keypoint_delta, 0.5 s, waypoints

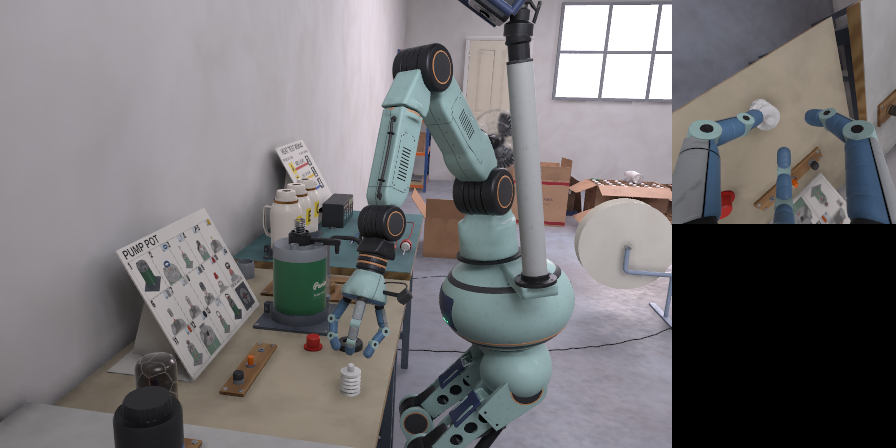R 40 486 999, -23 89 -40, -89 -35 -28, 55, tips 0 -35 146, 31 18 147, -31 18 147. Base. Camera 582, 0 24 97, 100 -2 0

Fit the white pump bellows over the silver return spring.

R502565503497498498505501501t500500501i500500500m500500500 B500500500
